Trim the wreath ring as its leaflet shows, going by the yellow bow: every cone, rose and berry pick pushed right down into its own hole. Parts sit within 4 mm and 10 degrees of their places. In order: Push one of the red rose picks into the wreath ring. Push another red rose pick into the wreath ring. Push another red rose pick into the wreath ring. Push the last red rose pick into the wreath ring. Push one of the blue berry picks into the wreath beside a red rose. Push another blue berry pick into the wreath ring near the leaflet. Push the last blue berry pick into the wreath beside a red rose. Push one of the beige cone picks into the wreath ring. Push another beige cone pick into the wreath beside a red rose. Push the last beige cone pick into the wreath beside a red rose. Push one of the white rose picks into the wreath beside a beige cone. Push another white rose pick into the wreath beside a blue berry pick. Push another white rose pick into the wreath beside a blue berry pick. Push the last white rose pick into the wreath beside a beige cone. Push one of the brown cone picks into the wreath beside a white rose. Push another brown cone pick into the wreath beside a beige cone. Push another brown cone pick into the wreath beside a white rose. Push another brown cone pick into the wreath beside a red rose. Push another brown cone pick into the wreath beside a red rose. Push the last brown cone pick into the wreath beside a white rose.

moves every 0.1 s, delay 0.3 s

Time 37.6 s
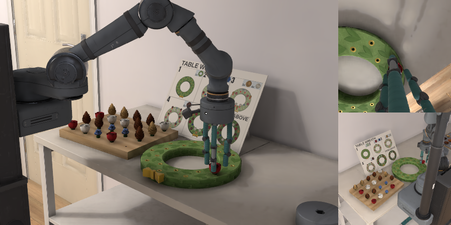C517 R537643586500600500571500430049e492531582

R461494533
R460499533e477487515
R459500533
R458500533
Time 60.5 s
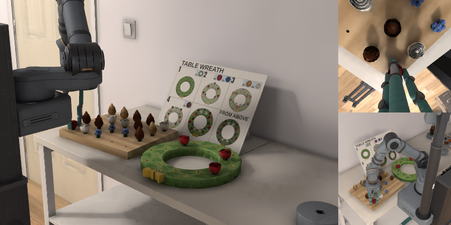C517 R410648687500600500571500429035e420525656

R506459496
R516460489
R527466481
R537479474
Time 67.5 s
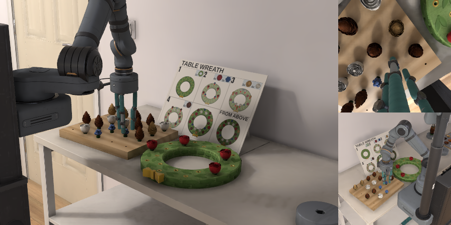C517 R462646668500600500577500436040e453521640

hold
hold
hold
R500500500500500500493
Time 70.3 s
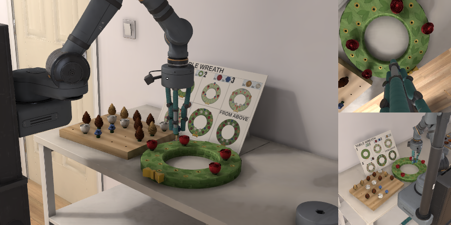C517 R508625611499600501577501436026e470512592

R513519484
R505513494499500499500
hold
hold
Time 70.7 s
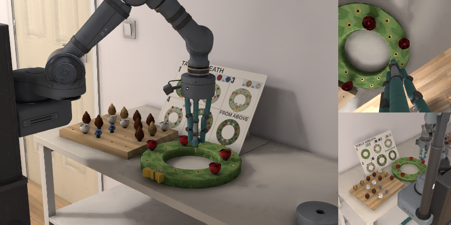C517 R523629592499600501577501436026e479518583

hold
R501509501
R501519502
R501524502
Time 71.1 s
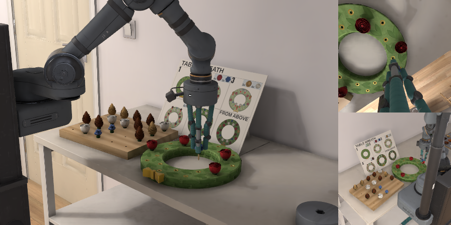C517 R525633590500600500577500436026e481520583

R500523501
R500519500
R499515500
R499513500
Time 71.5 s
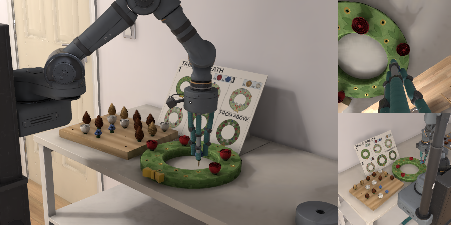C517 R525639591499600500577500436026e484524584

R500512500
R500508500
hold
hold
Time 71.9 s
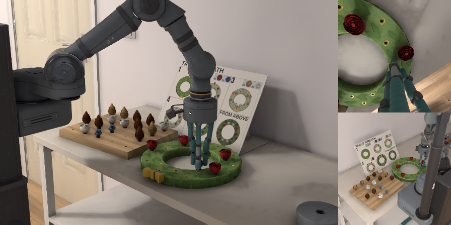C517 R525647591500600500577500436026e487528584

R500502501500500500513
R501501501
hold
hold
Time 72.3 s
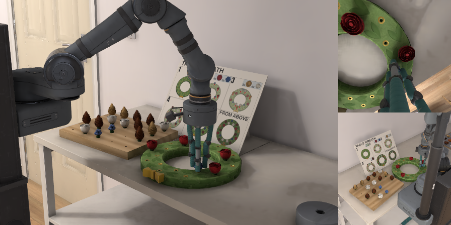C517 R525648591500600500577500436026e488529584

hold
hold
hold
hold
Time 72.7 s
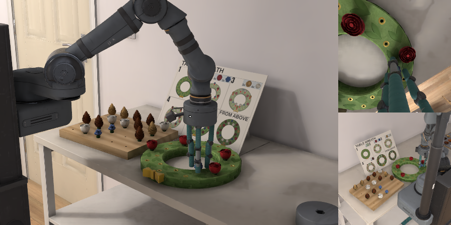C517 R525648591500600500577500436039e488529584

R499488499
R499474501
R494463507
R487460515
R477471528
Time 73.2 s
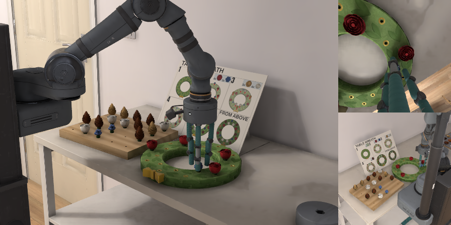C517 R525645591500600500577500436039e487527584

R469485537
R465495542
R464499543e481492522
R464500543
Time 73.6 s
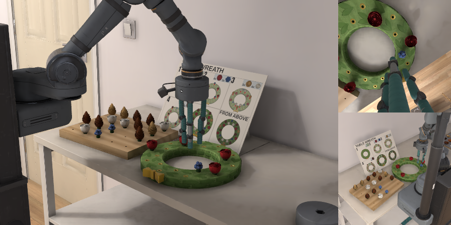C517 R517631599501600500577499436039e477517587

R463500542
R464500543
R465501542
R464501542
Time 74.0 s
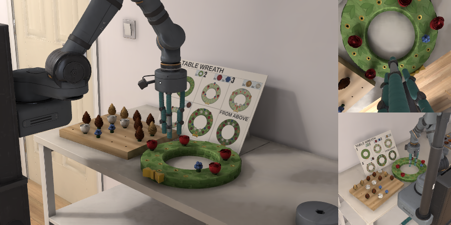C517 R501630618501600499577499436039e468512597

R464500542
R464500542
R465500542
R464500542
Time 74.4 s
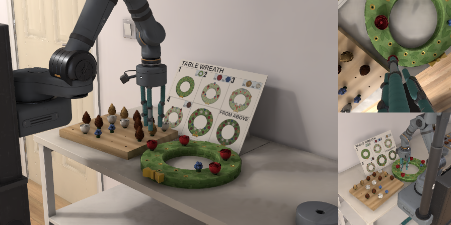C517 R486630636501600499577499436039e461510608

R464500543
R464500542e484505524
R465500542e484506524
R465502540
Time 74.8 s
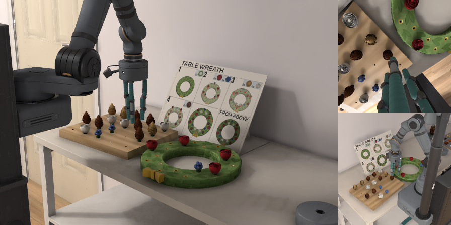C517 R470630654501600499577499436039e454509620

R467506539
R475511531
R485513518
R493509508
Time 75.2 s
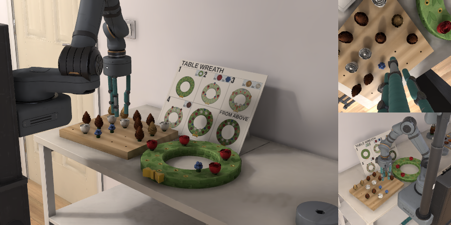C517 R454630672501600499577499436039e447512633

hold
R500500500
hold
R500502500
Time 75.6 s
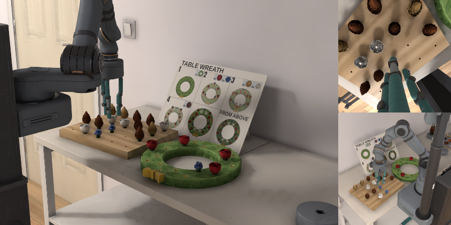C517 R448635679500600499577499436039e444515642

R501509500
R501516500
R500521500
R500523500501500500500
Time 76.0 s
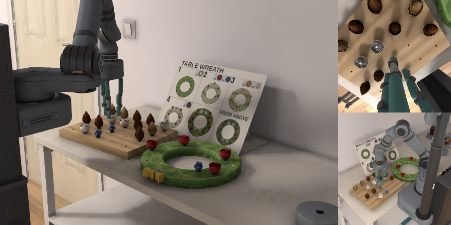C517 R448636679500600500577500436039e444515642

R500521500
R500516499501500500481
R500509500
R500504500
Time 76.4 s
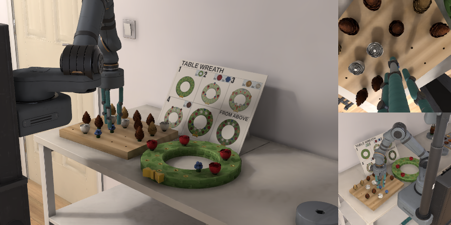C517 R448645679500600500577500436039e444520647

hold
hold
hold
R500500500500500500493
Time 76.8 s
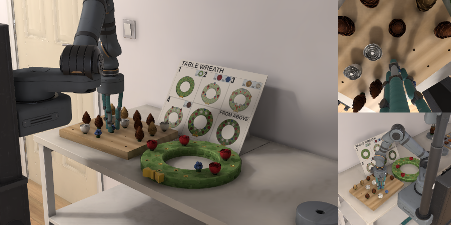C517 R448648679500600500577500436027e445523649

R500500500500500500504
hold
hold
R500490500
